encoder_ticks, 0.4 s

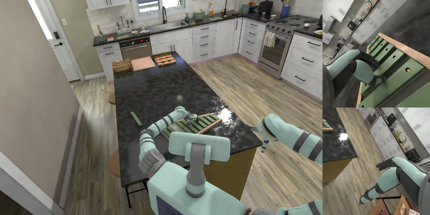R joints 144 76 -94 126 -111 104 -125, 378 -156 342, 0 0 -100, 98 -20 0, 81, tips 13 -10 103, 18 89 104, 3 90 105. L joints 45 58 -29 81 83 -62 17, 615 334 28, 11 -5 -99, -93 34 -12, 24, tips 14 -19 105, 18 -56 106, 4 -56 106. Torso joints 270. Base. Camera -252 -161 976, 58 54 -61, 61 -78 -12
3689,2918,980,3483,780,3231,623,81,13,-10,103,18,89,104,3,90,105,2557,2703,1718,2970,2994,1344,2242,24,14,-19,105,18,-56,106,4,-56,106,270,0,0,2048

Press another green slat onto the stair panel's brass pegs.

3688,2918,979,3482,780,3231,623,81,13,-10,103,18,89,104,3,90,105,2574,2717,1718,2980,3013,1317,2261,43,13,-11,104,18,-67,105,4,-67,105,270,0,0,2048
